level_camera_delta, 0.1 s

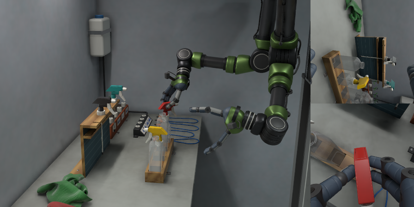R 51 501 1699, -51 84 -19, -41 -5 91, 13, tips 0 -15 144, 12 15 146, -12 15 146. L 155 458 1252, -90 39 21, -34 -91 24, 126, tips 0 75 145, 12 -74 147, -12 -74 147. Base. Camera 712, 0 28 96, 100 0 0

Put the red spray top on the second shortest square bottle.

R501502499499511501487t500518492i500482492m500483493 L500500500 B500500500
